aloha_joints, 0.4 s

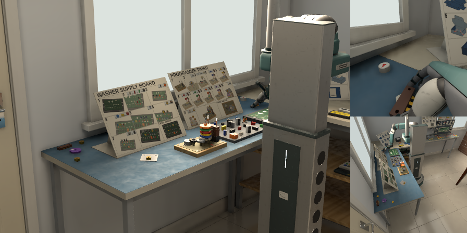R joints -59 89 77 -40 56, 364 566 794, -20 64 -75, 96 29 0, 44, tips 16 5 125, 15 85 125, 7 44 73. Torso joints 826. Base. Camera -1922 -1148 1625, 66 69 -31, 72 -69 -1
[-1.021, 1.559, 1.352, -0.702, 0.976, 0.46, 0.016, 0.005, 0.125, 0.015, 0.085, 0.125, 0.007, 0.044, 0.073, 0.826, 0.000, 0.000, 0.000]

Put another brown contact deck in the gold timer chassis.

[-1.022, 1.476, 1.455, -0.722, 0.980, 0.30, 0.016, 0.015, 0.125, 0.016, 0.075, 0.125, 0.007, 0.044, 0.069, 0.826, 0.000, 0.000, 0.000]
